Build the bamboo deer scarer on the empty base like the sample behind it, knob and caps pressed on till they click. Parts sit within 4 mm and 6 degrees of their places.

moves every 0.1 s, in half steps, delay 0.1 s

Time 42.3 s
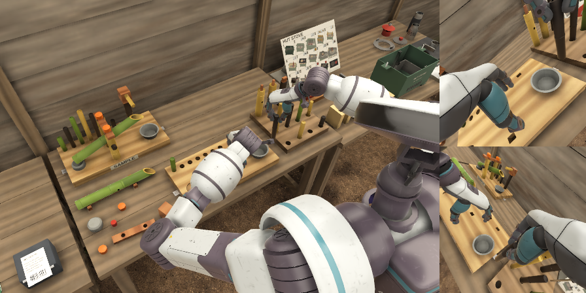C549 R560746502500600500413500549012t521541653i530573655m505572655e691707447 L521776475501600502531502405091t521498653i530386654m506386654e464736357

R390492467500506500500 L401496437e435470415
R389498466500506500500 L401494437e438462413
R390506463500506500500 L401498437e442458411
R391508465500508500500 L401498437e444454412
R391512465500508500500 L401500437e449452412
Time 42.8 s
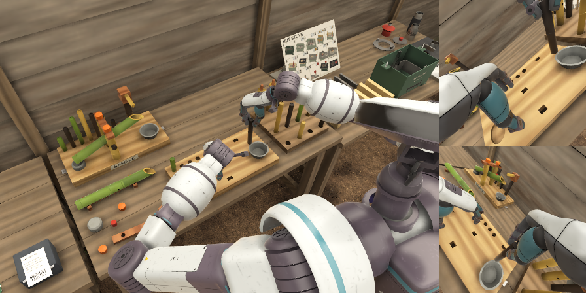C549 R530746492500600499416500555012t521541653i531573655m505572655e662714454 L494775458501600502531501405091t521498653i530386654m506386654e445725331

R391514465501508502500 L400500439e453448414
R391512465503506501500 L400500439
R392512466503506501500e399510501 L399502440
R391514465502506499500 L398502443
R393514464500506500500 L397504446
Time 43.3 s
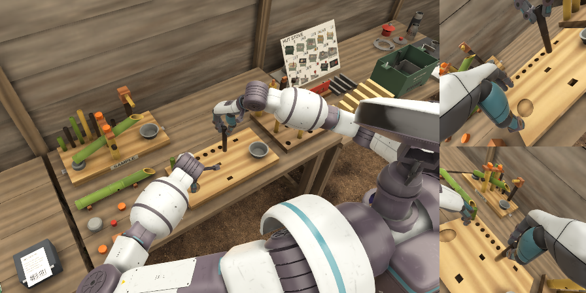C549 R502749484500600500420500560012t521541653i531573655m505572655e636718455 L469775443500600501531501405091t521498653i530386654m506386654e435711310

R393516464501506502500 L395504447
R392516466501506502500 L395506447
R392514466503506501500e397498480 L394506449e480436445
R394512466503506501500e398492479 L393508452e484438452
R403512470 L393510452e487444457
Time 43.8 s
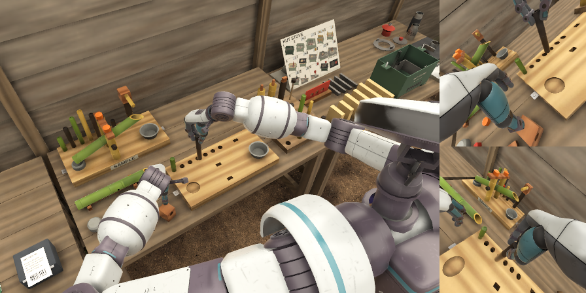C549 R478752476500600500423501564012t521541653i531573655m505572655e615719451 L445776431500600501531501405091t521498653i530386654m506386654e430699297

R418516473500504500500 L395514451e491452462
R445520481 L395516451
R468518490501502502500 L394514454
R490516498 L396516453
Rt503517495i499488496m501494498 L397516455
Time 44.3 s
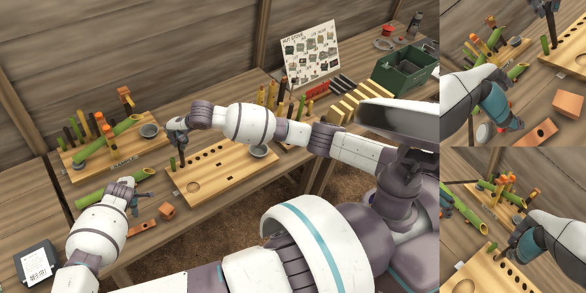C549 R462757471500600500425501566012t521541653i531573655m505572655e597719446 L416780418501600501531501405091t521498653i530386654m506386654e427686286

R501500502 L394514454
L394516454
L397516455
L409514460
L430512469
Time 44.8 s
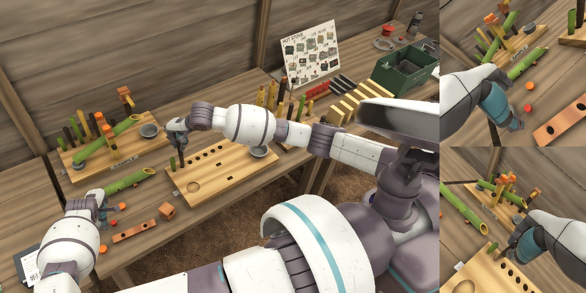C549 R462757471500600500425500566012t522541653i531573655m506572655e597719446 L392784409501600502531501405091t521498653i530386654m506386654e427682284

L453508480
L477504490
hold
hold
hold
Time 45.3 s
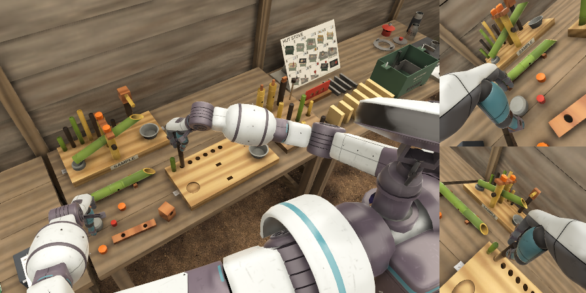C549 R462757471500600500425500566012t522541653i531573655m506572655e597719446 L384785405501600502531501405091t521498653i530386654m506386654e427682284

hold
R498504501
R495508503
R496514500
R498514501
R500510500
